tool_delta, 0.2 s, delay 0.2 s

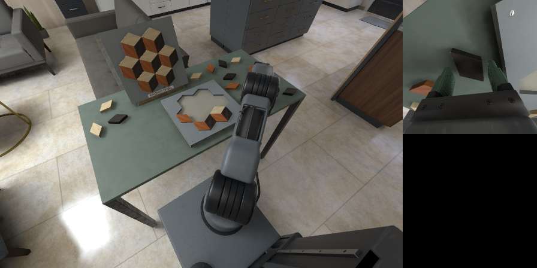R 274 654 688, 0 100 0, -95 0 -30, 68. Base. Camera 1530, 0 82 57, 100 0 0

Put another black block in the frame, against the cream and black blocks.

R500500510
